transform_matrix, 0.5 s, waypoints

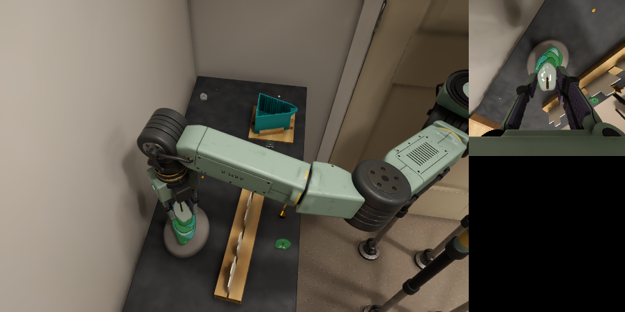R 809 246 129, 0 0 -100, -77 -64 0, 33. Camera 634 617 840, 9 -60 -80, -99 -15 0
matrix: 0.643 -0.766 -0.001 0.809 -0.766 -0.643 0.001 0.246 -0.001 0.000 -1.000 0.129; gripper: 0.033

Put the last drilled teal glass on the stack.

matrix: 0.643 -0.766 0.001 0.809 -0.766 -0.643 0.002 0.246 0.000 -0.002 -1.000 0.124; gripper: 0.050
